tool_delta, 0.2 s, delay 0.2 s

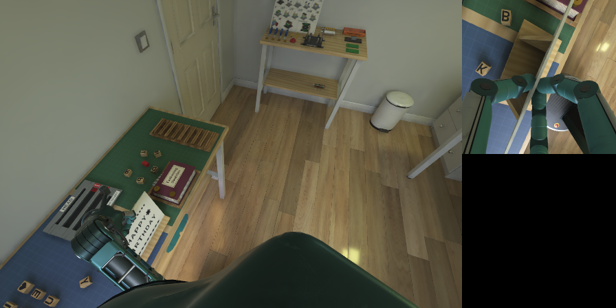R -335 678 253, 9 92 38, 91 7 -40, 2, tips 0 -13 150, 5 3 147, -8 4 149. Base. Head -52 52. Camera 870, 0 78 62, 100 0 0

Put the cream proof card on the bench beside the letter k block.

R492473513502499493501t500499500i501501500m499501500 B500500500
